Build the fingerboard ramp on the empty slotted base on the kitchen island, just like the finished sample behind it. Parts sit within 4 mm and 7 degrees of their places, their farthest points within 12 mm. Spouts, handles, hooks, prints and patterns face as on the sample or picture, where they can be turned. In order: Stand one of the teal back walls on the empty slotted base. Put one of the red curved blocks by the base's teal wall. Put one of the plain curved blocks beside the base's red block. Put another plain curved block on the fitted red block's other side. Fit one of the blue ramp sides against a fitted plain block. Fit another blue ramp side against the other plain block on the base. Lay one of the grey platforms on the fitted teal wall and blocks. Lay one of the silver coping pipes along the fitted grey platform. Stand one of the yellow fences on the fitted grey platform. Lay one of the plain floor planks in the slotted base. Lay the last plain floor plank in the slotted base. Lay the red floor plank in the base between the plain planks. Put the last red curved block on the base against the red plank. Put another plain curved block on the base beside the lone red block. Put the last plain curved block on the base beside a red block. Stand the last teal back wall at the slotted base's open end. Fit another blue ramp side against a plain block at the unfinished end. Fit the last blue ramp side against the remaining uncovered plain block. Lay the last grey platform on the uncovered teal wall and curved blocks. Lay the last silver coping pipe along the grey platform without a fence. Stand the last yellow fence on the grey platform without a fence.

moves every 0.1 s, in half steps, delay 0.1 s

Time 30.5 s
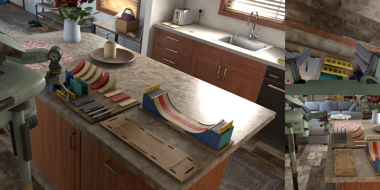C527 R404692597500600500412500548120e317652584

hold
R500494500
R500480500e500482500
R500466500e500464500
R500462500e500458500
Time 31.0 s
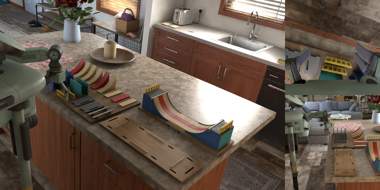C527 R404689597500600500412500548120e317651584

R500470500e500466500
R500484500
hold
hold
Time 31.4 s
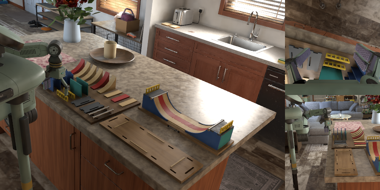C527 R404685597500600500412500548120e317644584

hold
hold
Re500506507
Re503522520
Re504526522
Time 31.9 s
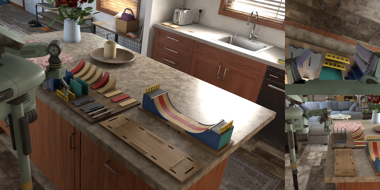C527 R404684597500600500412500548120e317644584

hold
hold
hold
hold
B501499499
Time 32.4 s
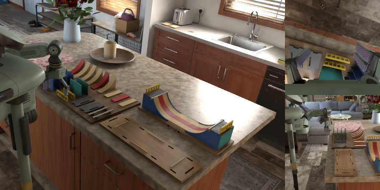C527 R404684597500600500412500548120e317648587

B504494494
B509486486
B515477477
B520469469
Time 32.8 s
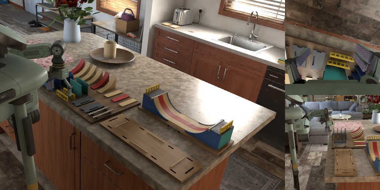C527 R411684596501600500413501550120e322648588

B522464464
B523462462
B523462463
B521467467
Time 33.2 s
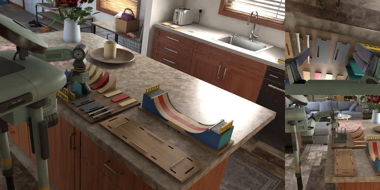C527 R440684590500600500419500559120e349648591

B516474474
B511483482
hold
hold
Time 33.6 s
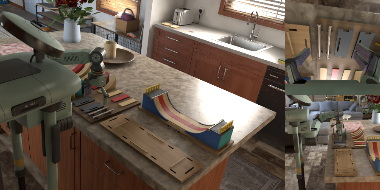C527 R459684584500600500423500564120e371647592

hold
hold
hold
hold
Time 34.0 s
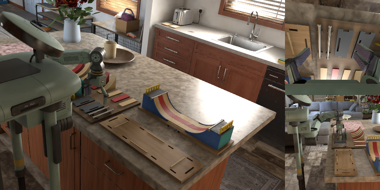C527 R458684585500600500423500564120e371648592

hold
R498486501
R498474504500496500500
R494466512500490500500
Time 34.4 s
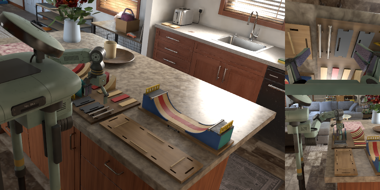C527 R458683585500600500423500564120e372647592

R489466523500482500460
R482476536500472500460
R478488544500466500460
R475496548500464500460
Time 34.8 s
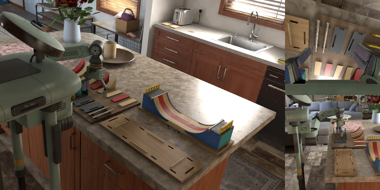C527 R456677589500600500416500554117e370645589

R477498549500462500460
R475498551501462502460e486500488
R475498551501462502460
R475500548500462500460
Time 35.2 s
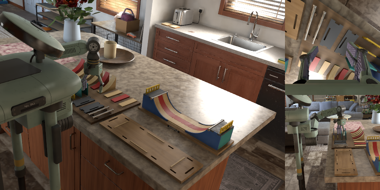C527 R450676600500600500404500527079e367644586

R475498548502460499460e491506494
R475498548503462500460
R475498551501462502465
R475500551500462500500e496508501
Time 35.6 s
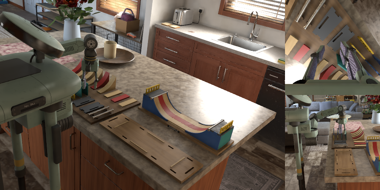C527 R446676609500600500400500503047e365645584

R477498549500462500500
R475500548500462500500
R475498548501462502500
R475498548503462500500e500504503
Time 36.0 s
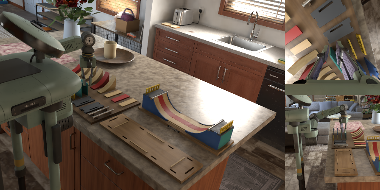C527 R440676621500600499404500472021e364646584

R475498551503462500500e502506506
R475500548500464500500e502500503
R475498548500464500500e504494499
R478498544500466500500e505504506
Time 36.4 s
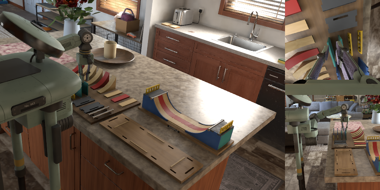C527 R435676631500600499415500447021e364646585

R480498540501468502500e506506508
R485500531503476500500
R490500520503484500500
R495498511
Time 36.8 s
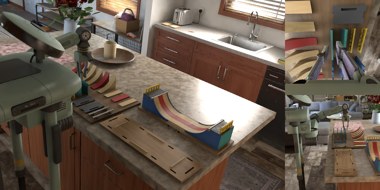C527 R432676638500600500427500431021e365646586

hold
R500500500500500500500
hold
R500502500
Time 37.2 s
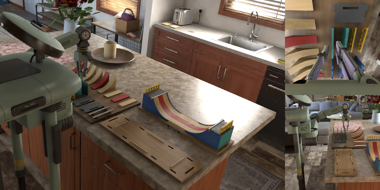C527 R431675639500600500429500430021e366646586

R500512500
R502526499
R499544498
R499556498
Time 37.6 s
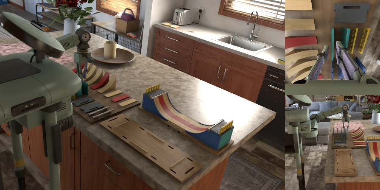C527 R431679639500600500429500430021e365647586

R500550500
R500538500
R500518500
hold
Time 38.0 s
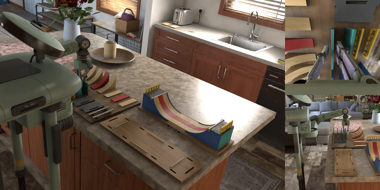C527 R431688639500600500429500430021e362652586

hold
R500500500500500500479
hold
hold
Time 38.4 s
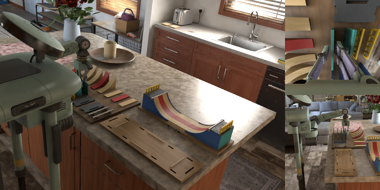C527 R431689639500600500429500430018e362653586

hold
hold
hold
hold
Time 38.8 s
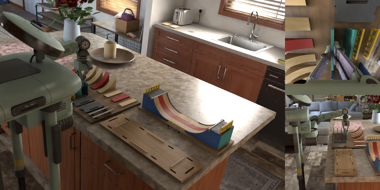C527 R431689639500600500429500430005e362653586

hold
hold
hold
R500484500
R503468498500498500500
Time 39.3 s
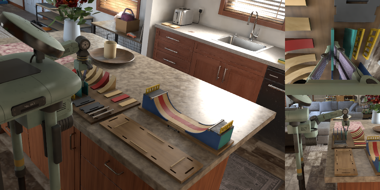C527 R431689639500600500429500430005e362653586

R514448485500496500500
R528442467500492500500
R549454445500484500500e517470500
R566476427500478500500e518482507
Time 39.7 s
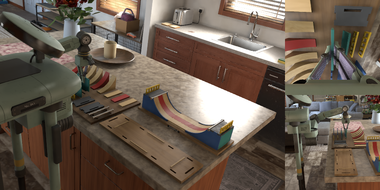C527 R434680636500600500431500428005e364648586

R574496418498476501500e521488512
R578502413497476500500e526494518
R578504413499476498500e530492520
R578504413499474498500e535488521
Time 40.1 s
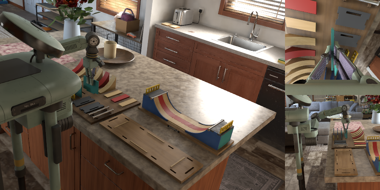C527 R446677622499600500442500419005e369644588

R578504413499474498500e546492529
R578504413499476498500e554494533
R578504413499476498500
R578504413499474498500e565474522
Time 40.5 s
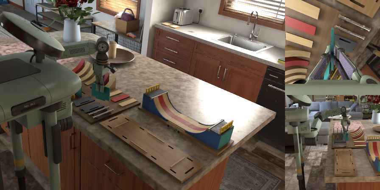C527 R464677602500600501459501409005e378642593

R578504410500474500500e582494537
R579504412499474498500e594504543
R578504413499476498500e600504538
R578502413499474498500e606498529
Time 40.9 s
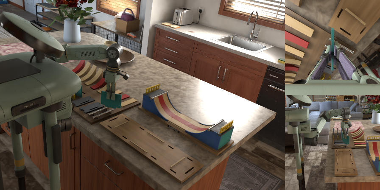C527 R480678584500600501476501403005e394639599

R578504413499474498500e617510528
R577504416499474498500e620508519
R577504416499476498500e622506507
R578502413500476500500e625504498
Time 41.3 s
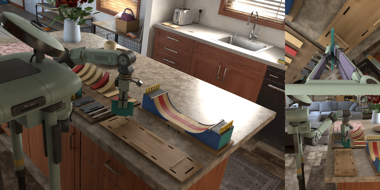C527 R496679566500600500494500400005e417640605

R578502413499474498500e621500486
R576502414499474498500e617500476
R576502414500476497500e610498467
R579504412500476497500e614506459
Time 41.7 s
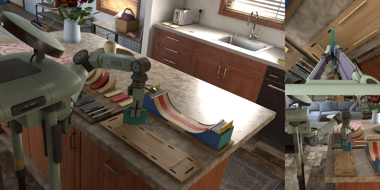C527 R512679548499600500512500401005e443640602

R577504416499474498500e607508454
R577502416499474498500e601502446
R579502415499474498500e601510438
R578502413500476497500e594510431
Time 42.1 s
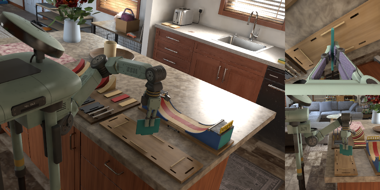C527 R528680530499600500530501404005e466640592

R579504415499474498500
R576502417500474497500
R576502417500476497500
R577502416500476497500
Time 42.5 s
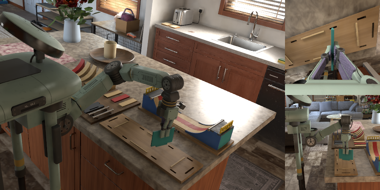C527 R543681512499600500546501411005e484640575

R579504418499476498500
R580502416499474498500
R576504422499476498500
R567508429500478497500
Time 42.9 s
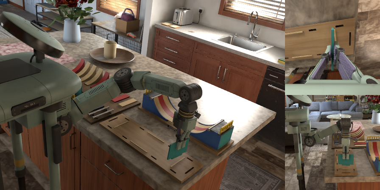C527 R559682494498600500561501421005e496641554

R549514449500484497500
R532516472500490497500
R516510491
hold
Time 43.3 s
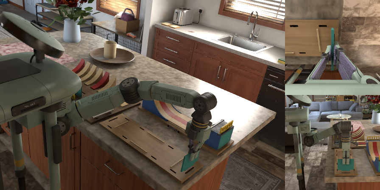C527 R569684482499600501570501429005e502644538

R501500502
hold
hold
hold
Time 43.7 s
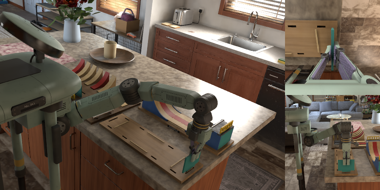C527 R570685482500600501570501429005e502644538

R499506498
R497514500
R497518500
R500516500
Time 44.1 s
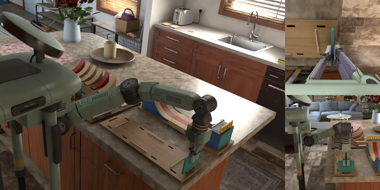C527 R570686482500600501570501429005e502645538

R500510500
hold
hold
R500512500
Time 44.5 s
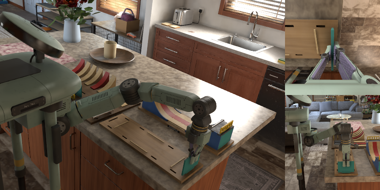C527 R570688482500600501570501429005e503645539

R500520500
R500526500
R500526500
R500526500
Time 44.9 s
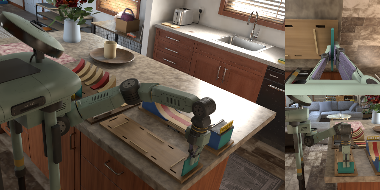C527 R570689482500600500570500429005e503646540

hold
R500520500
R500514500
R500508500
R500502500501500502511
hold
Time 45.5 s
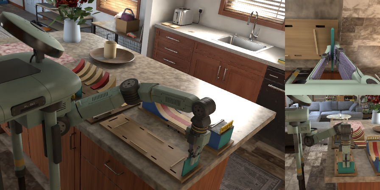C527 R570689482500600500570500429005e503646540

hold
R500498500
hold
hold
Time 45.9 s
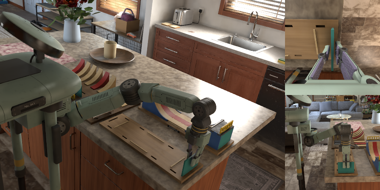C527 R570689482500600501570501429017e503646539

hold
R500486500
R500468500
R498444501
R496434505500502500533
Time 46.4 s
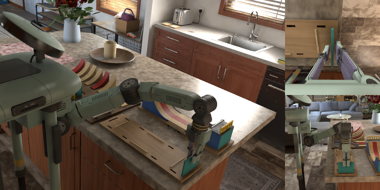C527 R570685482499600501570501429017e502645538

R489440518
R476462538500500500500
R462482563
R449494582
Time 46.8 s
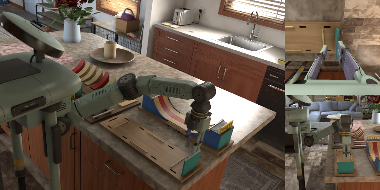C527 R566674487500600501570501429034e500640539

R443500594
R439502597e456506609
R439502597e458522605
R441502595e452520597
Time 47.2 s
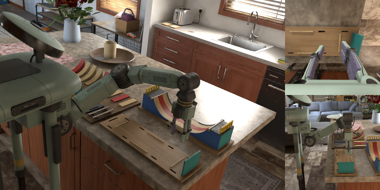C527 R555674506500600500570500429050e491637561

R439500597e441510588
R439500597
R441500598
R441500598
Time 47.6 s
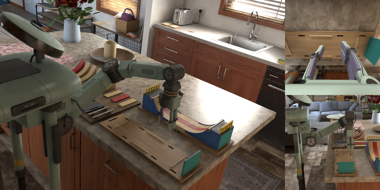C527 R544674523501600500570500429050e479640580

R441500595
R439500597
R441500595e416506551
R439502597
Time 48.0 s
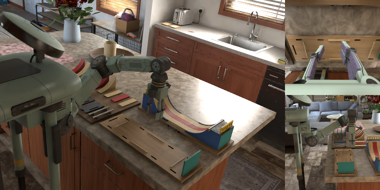C527 R530673546500600500570500429050e463642594

R441500595
R441500595
R441500595
R439500597
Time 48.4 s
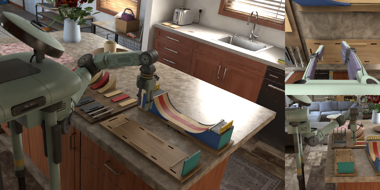C527 R518674566500600500570500429050e445645604

R441500595e414508518
R441500595e405488505
R443498594e414490501
R441498595e424502501
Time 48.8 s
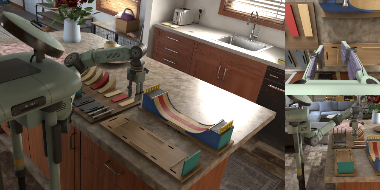C527 R507674583500600500570500429050e427646608

R441500595e424496494
R441500595e429494490
R441498595
R443500594e447502492
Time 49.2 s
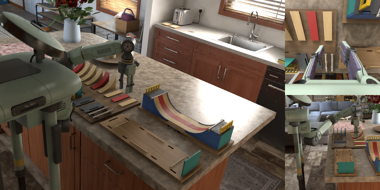C527 R493673605500600500570500429050e411646607

R443502594e449490485
R440498594e456494488
R440498594
R441500598
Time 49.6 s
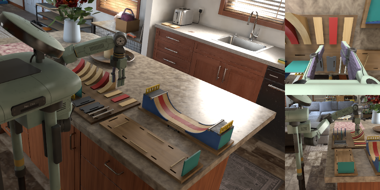C527 R481673625500600500570500429050e401646605

R442500597
R441500595
R443500594e491488492
R441500595e498482491
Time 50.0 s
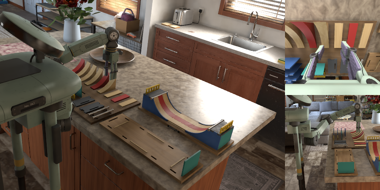C527 R469673645500600499570500429050e397648605

R445498587
R452502577
R470510554
R484516532
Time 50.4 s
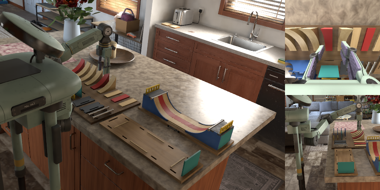C527 R458674662500600499570500429050e397647604

R497512512
hold
R502500499500500500500
hold
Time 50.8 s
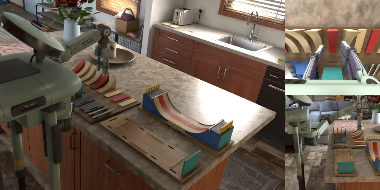C527 R457676665500600500570500429050e398648605

R500502500
R500512500
R500526500
R500546500
R499562498
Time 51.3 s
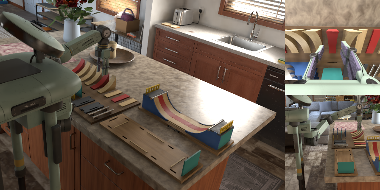C527 R457678665500600500570500429050e397649605

R499572498
R500570500
R500556500
R500536500
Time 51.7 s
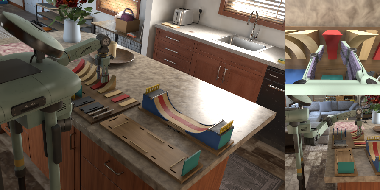C527 R457692664500600500570500429050e393656606

R500518500
hold
hold
R500498500500500500460
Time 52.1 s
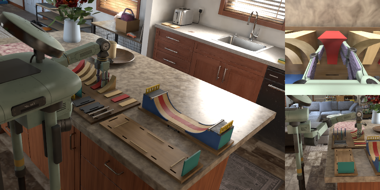C527 R457697664500600500570500429050e391658607

R500498500500500500460
R500500500500500500460
R500500500500500500460
R500500500500500500463
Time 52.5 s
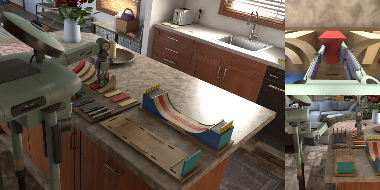C527 R457697664500600500570500429037e391658607

hold
hold
hold
hold
